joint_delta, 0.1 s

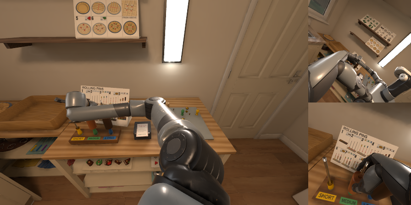R joints 50 60 -50 92 34 -86 117, 700 -351 219, 32 11 -94, 34 -94 0, 42, tips 17 16 124, 26 73 125, 6 75 125, -14 43 57. L joints 16 60 68 114 -39 102 -105, 170 294 632, -27 -93 -24, -96 28 -1, 96, tips 17 13 122, 29 -106 123, 6 -107 125, -18 -107 121. Torso joints 668. Base. Head -62 34. Camera 92 -78 662, 39 -73 -56, -88 -47 0

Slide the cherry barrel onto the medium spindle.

R516506515506515478485509t500495500i501507500m500506500r500499502 Lt500500500 B500500500 E501500
